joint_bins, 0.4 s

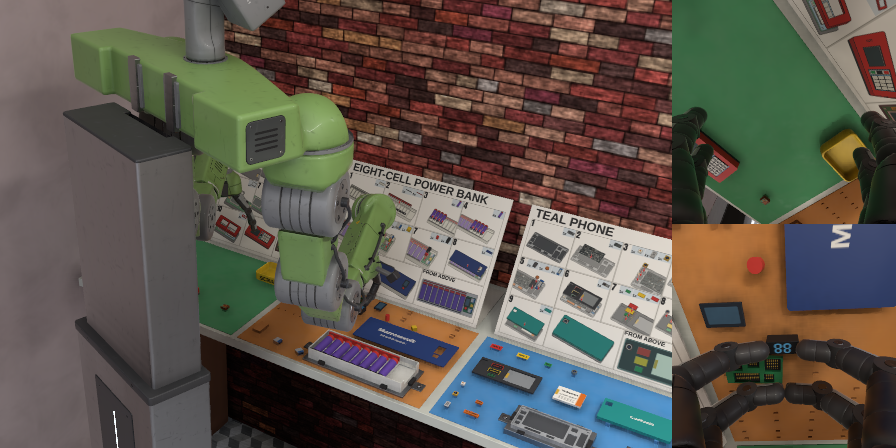R joints -34 13 20 72 141 129 -30, 459 95 20, -4 13 -99, -95 -32 -1, 20, tips 18 -18 131, 18 17 131, -18 8 126, -18 -7 127. L joints 45 -30 81 62 120 147 -128, 337 456 111, 0 0 -100, 92 -39 0, 126, tips 18 74 147, 18 -74 147, -18 -74 147, -18 74 147. Torso joints 721. Base. Camera -628 -1095 1029, 58 68 -45, 77 -64 4

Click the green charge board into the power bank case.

126 119 129 136 128 127 130 9 128 128 128 128 128 128 128 128 129 128 128 129 128 128 128 128 128 128 128 255 128 128 128 128 128 128 128 128 128 128 128 128 128 128 128 128
